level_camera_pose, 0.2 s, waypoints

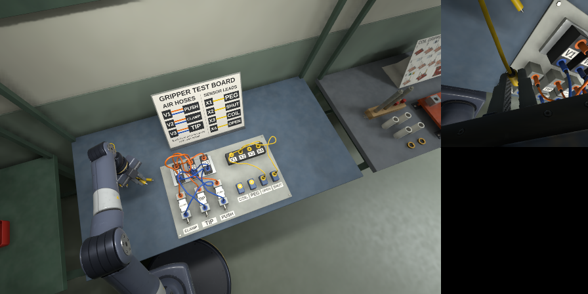R -304 919 226, 35 92 -19, 46 1 89, 13. Base. Camera 1086, 3 92 39, 100 -3 0
R424730307535592481546501589013 B500500500

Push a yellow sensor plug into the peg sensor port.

R427715301520597489546501589000
